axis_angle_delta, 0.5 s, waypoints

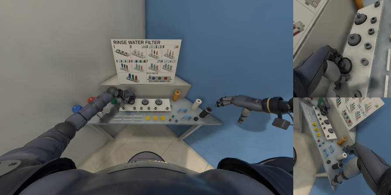R 345 -418 283, 0 0 -100, 79 62 0, 96, tips 15 -12 123, 21 106 124, 4 106 125, -13 107 122, -28 104 102. L 566 127 55, 0 0 -100, -69 72 0, 37, tips 15 -11 125, 16 -83 126, 6 -44 71, -10 -41 63, -22 -39 58. Base. Head 0 55. Camera 122 0 737, 57 0 -82, 0 -100 0

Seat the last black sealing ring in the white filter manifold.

right thumb: 0.0 0.0 0.0; index: 0.0 0.0 0.0; ring: 0.0 0.0 0.0; little: 0.0 0.0 0.0
left position: 0.0 0.0 -0.6; rotation: -0.19 -0.95 0.23 0.1; gripper: 3.9; thumb: 0.0 0.2 0.0; index: 0.0 -0.2 0.0; middle: 0.0 0.0 0.0; ring: 0.0 0.0 0.0; little: 0.0 0.0 0.0
base: 0.0 0.0 0.0
